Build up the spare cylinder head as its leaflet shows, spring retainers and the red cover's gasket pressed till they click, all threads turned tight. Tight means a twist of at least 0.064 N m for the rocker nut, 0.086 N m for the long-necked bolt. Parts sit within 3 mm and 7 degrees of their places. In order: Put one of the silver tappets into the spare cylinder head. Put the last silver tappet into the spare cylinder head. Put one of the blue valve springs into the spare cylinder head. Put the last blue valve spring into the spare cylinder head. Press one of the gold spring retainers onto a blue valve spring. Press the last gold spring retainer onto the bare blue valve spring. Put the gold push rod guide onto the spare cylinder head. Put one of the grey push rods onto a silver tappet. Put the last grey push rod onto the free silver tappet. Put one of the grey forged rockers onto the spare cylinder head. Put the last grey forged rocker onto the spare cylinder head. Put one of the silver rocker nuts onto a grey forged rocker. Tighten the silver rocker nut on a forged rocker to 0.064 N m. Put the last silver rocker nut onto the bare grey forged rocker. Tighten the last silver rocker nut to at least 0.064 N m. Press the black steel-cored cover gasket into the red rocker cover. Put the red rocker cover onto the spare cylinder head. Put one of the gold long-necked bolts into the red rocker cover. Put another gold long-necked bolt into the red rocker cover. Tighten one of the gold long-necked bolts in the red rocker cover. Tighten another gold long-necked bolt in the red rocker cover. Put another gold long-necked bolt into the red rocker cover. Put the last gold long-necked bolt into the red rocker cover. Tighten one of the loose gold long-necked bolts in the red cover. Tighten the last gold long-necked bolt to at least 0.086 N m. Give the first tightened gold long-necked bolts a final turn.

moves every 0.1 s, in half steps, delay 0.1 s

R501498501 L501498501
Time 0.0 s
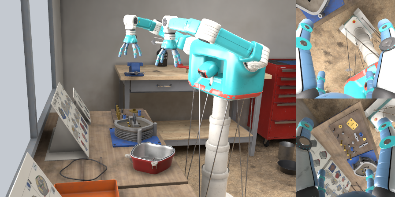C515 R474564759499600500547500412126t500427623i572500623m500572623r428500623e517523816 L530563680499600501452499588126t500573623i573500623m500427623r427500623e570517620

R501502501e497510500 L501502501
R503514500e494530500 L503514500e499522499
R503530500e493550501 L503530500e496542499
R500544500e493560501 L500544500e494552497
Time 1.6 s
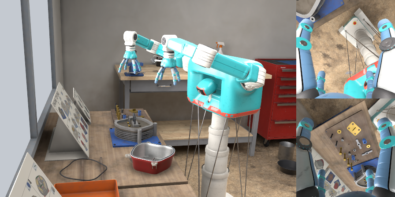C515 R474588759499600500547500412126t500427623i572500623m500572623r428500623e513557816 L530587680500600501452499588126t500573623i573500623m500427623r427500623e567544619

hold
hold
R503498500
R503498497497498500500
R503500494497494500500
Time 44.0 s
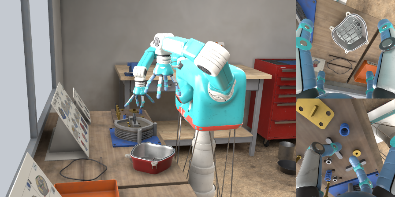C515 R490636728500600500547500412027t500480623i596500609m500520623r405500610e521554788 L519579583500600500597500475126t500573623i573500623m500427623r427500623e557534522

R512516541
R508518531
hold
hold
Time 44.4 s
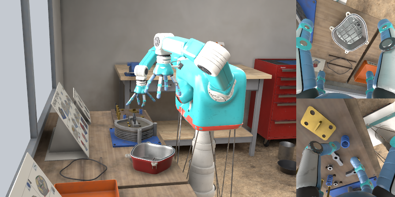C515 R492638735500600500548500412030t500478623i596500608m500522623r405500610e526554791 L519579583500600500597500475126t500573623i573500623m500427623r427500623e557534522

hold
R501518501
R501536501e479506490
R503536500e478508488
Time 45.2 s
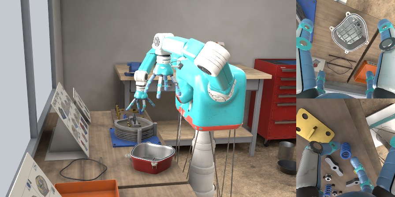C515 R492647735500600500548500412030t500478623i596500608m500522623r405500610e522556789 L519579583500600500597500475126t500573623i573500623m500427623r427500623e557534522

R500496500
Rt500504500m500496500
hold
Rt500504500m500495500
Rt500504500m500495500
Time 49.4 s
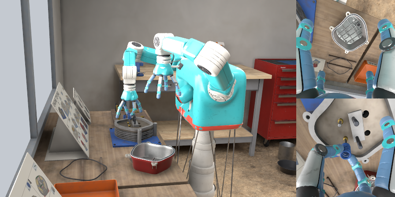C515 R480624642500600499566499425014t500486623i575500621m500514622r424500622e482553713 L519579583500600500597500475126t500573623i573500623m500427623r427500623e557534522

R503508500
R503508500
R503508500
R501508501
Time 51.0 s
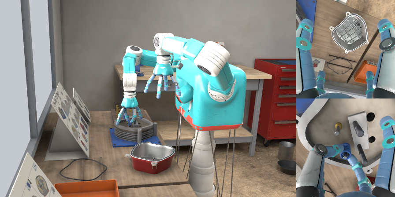C515 R480633642501600498566498425014t500486623i575500621m500514622r424500622e481559712 L519579583500600500597500475126t500573623i573500623m500427623r427500623e557534522

hold
hold
Rt500508496m500491496
Rt500503499m500497499
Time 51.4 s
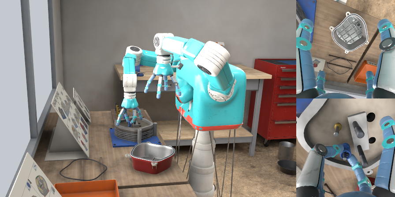C515 R480634642501600498566498425014t500486623i575500621m500514622r424500622e481559712 L519579583500600500597500475126t500573623i573500623m500427623r427500623e557534522

Rt500499500m500501500
Rt500498500m500502500
Rt500496500m500503500
R500498500t500496500m500504500
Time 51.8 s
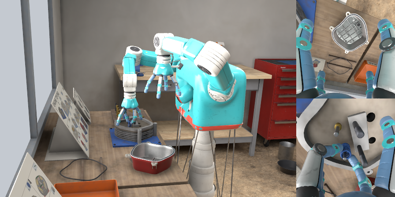C515 R480634642501600498566498425019t500483623i575500621m500516623r424500622e481559712 L519579583500600500597500475126t500573623i573500623m500427623r427500623e557534522

Rt500496500i509500495m500504500r490500495
Rt500497500i514500492m500504500r486500492
Rt500498500r484500490
Ri512500492
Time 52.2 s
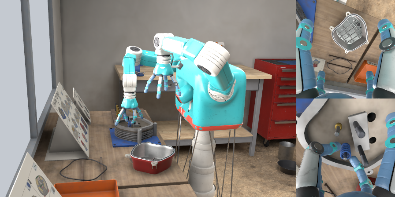C515 R480634642500600498566498425028t500479623i587500615m500521623r412500615e481559712 L519579583500600500597500475126t500573623i573500623m500427623r427500623e557534522

R503494500i509500494r493500494
R503476500500502500500r496500496
R500456503500506500500i503500497r497500497e506468506
R498440513501516501500r498500498e507460516
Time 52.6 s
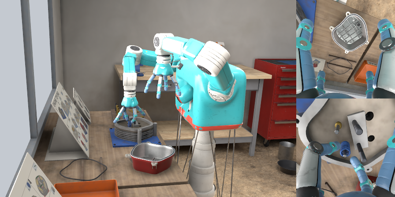C515 R480629642501600498564498423029t500479623i596500609m500521623r407500612e482556712 L519579583500600500597500475126t500573623i573500623m500427623r427500623e557534522

R495436527501524501500r498500498e507460530
R491462554500530500500e505470551
R487492579501532499500i502500498r496500496e502490571
R486514592501530499500i502500498e503502581
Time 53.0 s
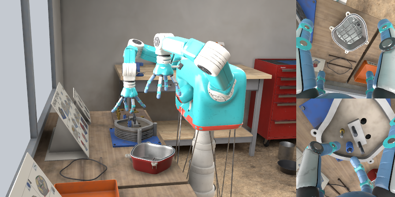C515 R478621653500600499546499411029t500479623i593500612m500521623r408500612e483550724 L519579583500600500597500475126t500573623i573500623m500427623r427500623e557534522

R484524593501528501500i502500498e507502582
R484528593501528501500i504500496
R484528593501526499500
R483528594501526499500
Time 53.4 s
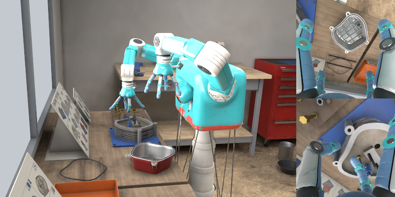C515 R474628674500600499527499404029t500479623i592500612m500521623r408500612e485552742 L519579583500600500597500475126t500573623i573500623m500427623r427500623e557534522

R483528594501528499500
R484526593501528501500e527506568
R486526592501526501500
R489526578500524500500
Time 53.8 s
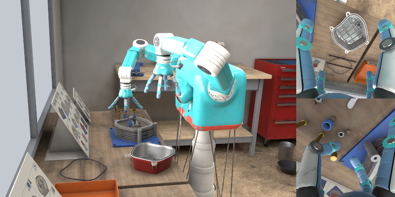C515 R470634695500600500506500400029t500479623i592500612m500521623r408500612e491554758 L519579583500600500597500475126t500573623i573500623m500427623r427500623e557534522

R491524559501520499500
R495514532
R498502510
R501498499500500500500
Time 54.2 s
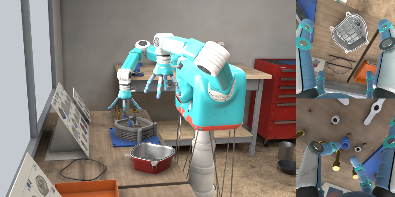C515 R469638703500600500497500400029t500479623i592500612m500521623r408500612e494555764 L519579583500600500597500475126t500573623i573500623m500427623r427500623e557534522

R501496499
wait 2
R500518500
R500538500
R500538503
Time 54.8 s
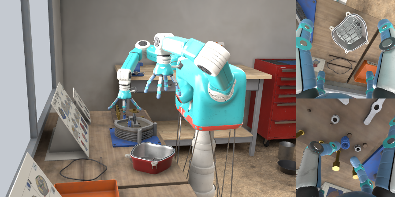C515 R469641703501600500497500400029t500479623i592500612m500521623r408500612e493558763 L519579583500600500597500475126t500573623i573500623m500427623r427500623e557534522

R501528501
R501514499
hold
R501498501
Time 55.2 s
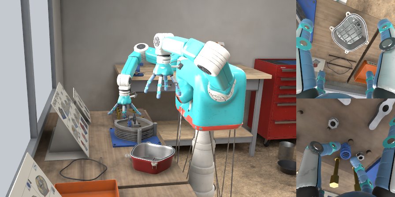C515 R469647703500600500497500400029t500479623i592500612m500521623r408500612e492560762 L519579583500600500597500475126t500573623i573500623m500427623r427500623e557534522

hold
hold
hold
Rt500504500m500495500
hold
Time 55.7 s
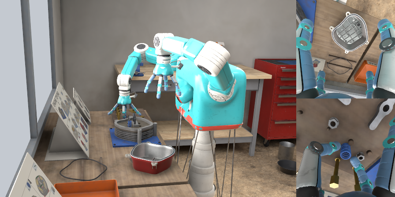C515 R469647703500600500497500400027t500480623i592500612m500521623r408500612e492560762 L519579583500600500597500475126t500573623i573500623m500427623r427500623e557534522

Rt500504500m500495500
Rt500504500m500495500
Rt500504500m500495500
Rt500504500m500495500
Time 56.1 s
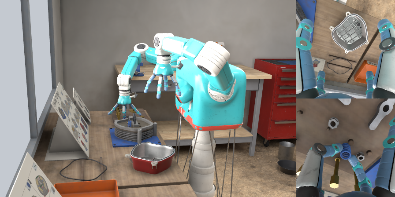C515 R469647703500600500497500400017t500484623i592500612m500516624r408500612e492560762 L519579583500600500597500475126t500573623i573500623m500427623r427500623e557534522

Rt500502499m500496498
Rt500506497i502500498m500490495r498500498
Rt500509494i499500501m500485491r501500501
Rt500510495i497500503r503500503
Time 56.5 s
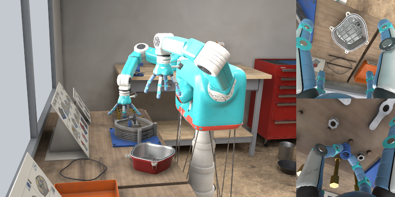C515 R469647703500600500497500400015t500485623i591500613m500514623r409500613e492560762 L519579583500600500597500475126t500573623i573500623m500427623r427500623e557534522

R501486499500502500500t500510495i496500503m500485492r504500503
R501468496500504500500i496500503m500486493r504500503e503480497
R505456476499508501500i496500503r504500503
R512456446501514501500
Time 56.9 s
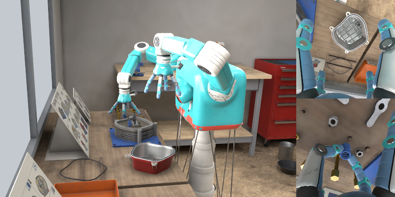C515 R469641701500600500494500400014t500486623i587500616m500513623r413500616e492557762 L519579583500600500597500475126t500573623i573500623m500427623r427500623e557534522

R515460424501518501500
R516460415500520500500
R517460414500520500500e476480429
R518460413500520500500e479478426
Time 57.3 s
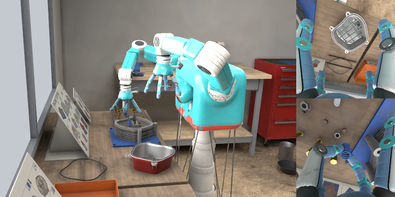C515 R472633683500600500479500402014t500486623i585500617m500514623r415500617e487553748 L519579583500600500597500475126t500573623i573500623m500427623r427500623e557534522

R518460413500520500500e483480425
R517460414500520500500
R517460414499520501500
R517460417499520501500
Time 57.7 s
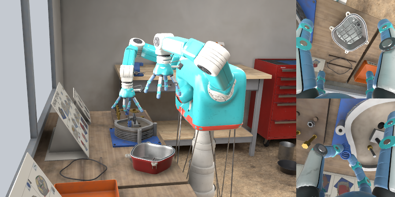C515 R476625664500600500464500407014t500486623i585500618m500514623r415500618e484549732 L519579583500600500597500475126t500573623i573500623m500427623r427500623e557534522

R515474432500516500500
R511496456500512500500
R506506477499508501500
R502504493
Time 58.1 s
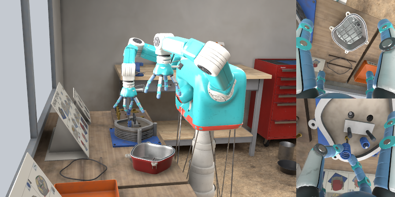C515 R478622653500600500455500411014t500486623i585500618m500514623r415500618e483549722 L519579583500600500597500475126t500573623i573500623m500427623r427500623e557534522

hold
hold
hold
R501502501499500499500
R501506501
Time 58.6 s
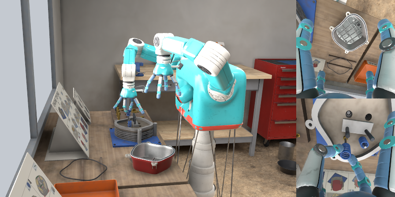C515 R478623653500600499455499411014t500486623i585500618m500514623r415500618e483549722 L519579583500600500597500475126t500573623i573500623m500427623r427500623e557534522

R501508501497500500500
R503510500
R503510500e500500494
R503508500
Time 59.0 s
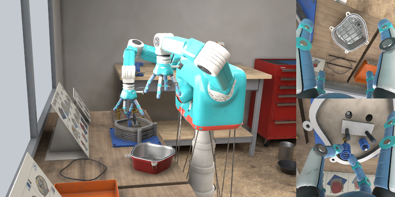C515 R478626653500600498455498411014t500486623i585500618m500514623r415500618e483550722 L519579583500600500597500475126t500573623i573500623m500427623r427500623e557534522

R500508500
R500510500
R501508501
R503508500
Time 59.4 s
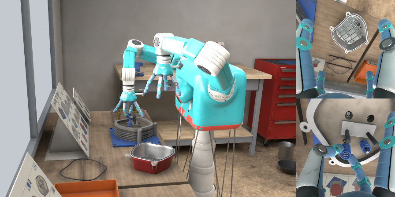C515 R478628653500600498455498411014t500486623i585500618m500514623r415500618e482551722 L519579583500600500597500475126t500573623i573500623m500427623r427500623e557534522

R503508500
R500508500
R500508500
R503508500
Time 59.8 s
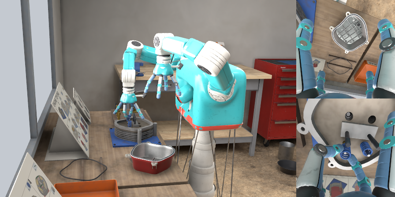C515 R478631652500600498455498411014t500486623i585500618m500514623r415500618e482553721 L519579583500600500597500475126t500573623i573500623m500427623r427500623e557534522

R503508500
R501510501
R501510501
R501508499
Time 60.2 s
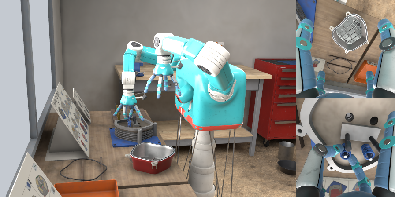C515 R478633653500600498455498411014t500486623i585500618m500514623r415500618e482554721 L519579583500600500597500475126t500573623i573500623m500427623r427500623e557534522

hold
hold
hold
Rt500505498m500493497
Rt500499500m500499500
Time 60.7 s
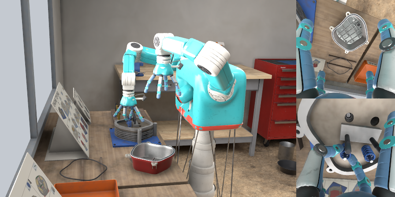C515 R478634652500600498455498411014t500486623i585500618m500514623r415500618e482555720 L519579583500600500597500475126t500573623i573500623m500427623r427500623e557534522

Rt500499500m500501500
Rt500497500m500503500
Rt500497499m500504499
hold
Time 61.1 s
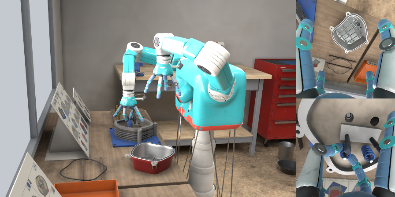C515 R478634652500600498455498411019t500483623i585500618m500516623r415500618e482555720 L519579583500600500597500475126t500573623i573500623m500427623r427500623e557534522

Rt500499500i504500497m500503500r496500497
Rt500499501i505500496r495500496
R501488501i504500497r496500497
R501474501i509500493r491500493
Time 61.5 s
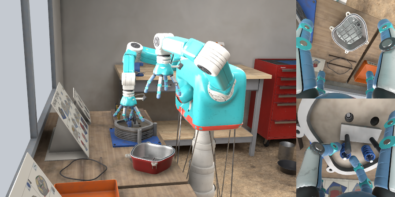C515 R478633652500600498455498411025t500481623i587500616m500519623r413500616e482554721 L519579583500600500597500475126t500573623i573500623m500427623r427500623e557534522

R503460500503500500500
R503452500i506500495r494500495
R500450500i503500497r497500497
R500452500503500500500i503500497r497500497
